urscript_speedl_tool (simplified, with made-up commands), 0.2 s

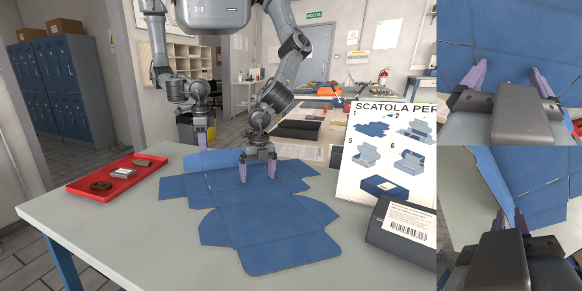R -67 273 739, 0 100 2, -4 2 -100, 24. L 122 357 643, 0 100 0, -98 0 -21, 94. Base. Camera 377, -1 35 94, 100 4 0

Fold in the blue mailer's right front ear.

right: speedl(in_tool([-0.085, -0.054, 0.003, -0.07, 0.00, 1.39]), a=5)
right: rq_move(223)
left: speedl(in_tool([0.003, -0.002, 0.011, 0.00, 0.00, 0.00]), a=5)
left: rq_move(0)
set_base([0.000, 0.000, 0.00])
